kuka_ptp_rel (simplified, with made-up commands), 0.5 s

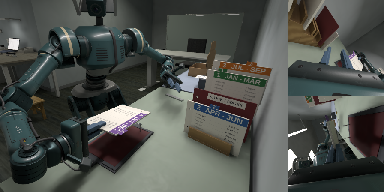R joints 41 50 -37 61 -38 104 -8, 450 -284 119, -23 97 -11, 6 -10 -99, 5. L joints 23 61 -47 131 -2 -20 -86, 461 119 152, 76 -64 -13, -48 -69 55, 31. Torso joints 326. Base. Camera 849 -502 410, -64 66 -39, 72 70 1

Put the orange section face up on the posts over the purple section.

R: PTP_REL {A1 -0.53, A2 -0.92, A3 -0.48, A4 -3.42, A5 -0.53, A6 1.00, A7 -1.56}
R: GRIP(0.0)
L: PTP_REL {A1 5.90, A2 -6.09, A3 -0.86, A4 0.85, A5 -10.62, A6 -28.50, A7 -10.09}
